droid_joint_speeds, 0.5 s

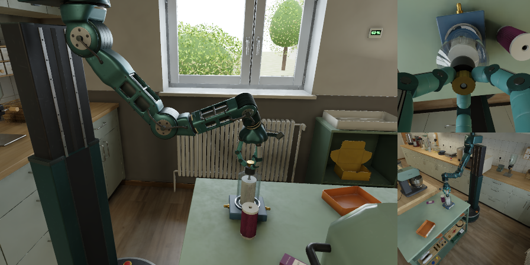R joints -18 34 78 30 -86 134, 557 210 217, -1 -1 -100, -35 -93 1, 23, tips 0 -20 152, 17 10 152, -17 10 152. Torso joints 812. Base. Camera 680 -601 640, -35 87 -35, 93 38 0

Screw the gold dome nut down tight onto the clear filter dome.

[-0.12, -0.10, 0.17, -0.59, 0.25, 0.94, 0.94, 0.000, 0.009, -0.006, -0.010, -0.008, -0.008, 0.010, -0.008, -0.008, 0.000, 0.000, 0.000, 0.000]
